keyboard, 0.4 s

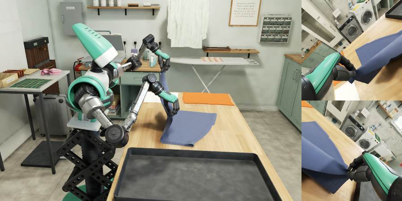R 110 555 1235, 7 100 -1, 100 -7 -7, 1, tips 16 41 125, 22 58 126, 5 57 126, -13 51 121, -28 53 109. L 86 425 1640, 0 100 0, -99 0 17, 0, tips 14 -42 125, 20 -56 127, 5 -54 126, -13 -47 121, -28 -48 109. Base. Camera 879, 0 37 93, 100 0 0

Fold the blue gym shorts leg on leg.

R> d10 f8 s5 e1 j1 x1 L> d42 f10 s9 e1
